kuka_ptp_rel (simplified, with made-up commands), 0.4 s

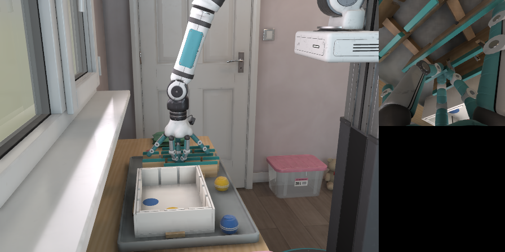R joints 1 71 90 0 19 -98, 576 -13 798, 0 0 -100, -12 99 0, 2, tips 0 -8 146, 107 -35 135, 5 8 146, -6 8 146, -107 -34 135. Torso joints 877. Base. Camera 512 1178 1256, 2 -96 -27, -100 -2 -1

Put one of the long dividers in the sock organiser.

PTP_REL {A1 -0.13, A2 -6.86, A3 5.11, A4 0.65, A5 1.68, A6 -0.24}
GRIP(18.2)
SET_index({index_x -5.6, index_y 1.8, index_z 4.0})
SET_little({little_x 4.4, little_y 1.5, little_z 3.9})
